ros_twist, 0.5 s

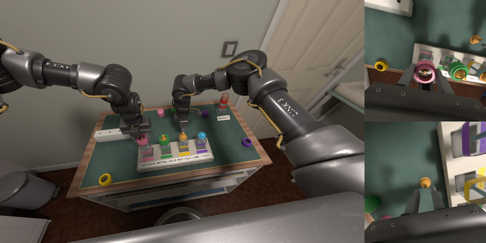R 572 -76 81, 0 0 -100, -100 1 0, 28. L 460 126 178, 0 0 -100, -1 -100 0, 50. Base. Camera 128 -11 642, 66 -9 -75, -14 -99 0

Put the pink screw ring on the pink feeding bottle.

right_twist: {linear: {x: 0.000, y: 0.000, z: -0.057}, angular: {x: 0.00, y: 0.00, z: 0.00}}
right_gripper: {position: 0.028}
left_twist: {linear: {x: -0.002, y: 0.000, z: -0.058}, angular: {x: 0.00, y: 0.00, z: 0.00}}
left_gripper: {position: 0.045}
cmd_vel: {linear: {x: 0.000, y: 0.000}, angular: {z: 0.000}}
